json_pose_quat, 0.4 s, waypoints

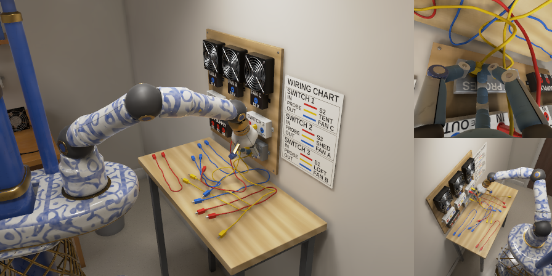R 644 0 119, 38 40 -84, -24 91 33, 4, tips 0 -21 145, 4 1 146, -5 1 147. Base. Camera 180 -1123 771, 23 87 -44, 96 -28 -4
{"arm": {"position": [0.644, 0.000, 0.119], "rotation": [0.214, -0.081, 0.955, 0.190], "gripper": 0.004, "thumb": [0.000, -0.021, 0.145], "index": [0.004, 0.001, 0.146], "middle": [-0.005, 0.001, 0.147]}, "base": [0.000, 0.000, 0.000]}

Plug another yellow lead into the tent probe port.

{"arm": {"position": [0.654, 0.003, 0.119], "rotation": [0.214, -0.082, 0.955, 0.189], "gripper": 0.042, "thumb": [0.000, 0.009, 0.126], "index": [-0.033, -0.019, 0.106], "middle": [0.034, -0.020, 0.104]}, "base": [0.000, 0.000, 0.001]}
